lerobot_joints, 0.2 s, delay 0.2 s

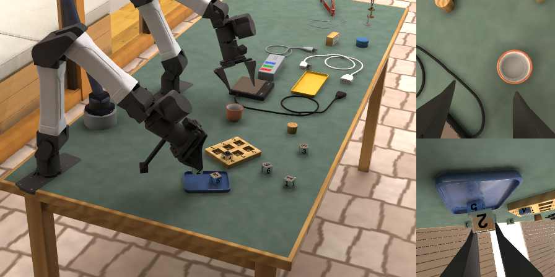R joints 17 4 127 3 65 -22, 430 -127 61, 50 59 -63, -76 65 0, 24. L joints -18 -26 139 45 75 116, 330 300 98, 42 -13 -90, -71 -67 -23, 75. Camera 1234 -1470 1047, -43 75 -50, 86 51 3
{"right_j1.pos": 17.2, "right_j2.pos": 4.0, "right_j3.pos": 126.9, "right_j4.pos": 2.8, "right_j5.pos": 65.5, "right_j6.pos": -21.9, "right_grip.pos": 32, "left_j1.pos": -17.6, "left_j2.pos": -25.8, "left_j3.pos": 138.8, "left_j4.pos": 45.0, "left_j5.pos": 75.2, "left_j6.pos": 115.9, "left_grip.pos": 100}

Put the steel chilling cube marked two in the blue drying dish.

{"right_j1.pos": 16.5, "right_j2.pos": 6.1, "right_j3.pos": 131.4, "right_j4.pos": -3.8, "right_j5.pos": 64.7, "right_j6.pos": -21.8, "right_grip.pos": 19, "left_j1.pos": -17.6, "left_j2.pos": -25.8, "left_j3.pos": 138.8, "left_j4.pos": 45.0, "left_j5.pos": 75.2, "left_j6.pos": 115.9, "left_grip.pos": 100}
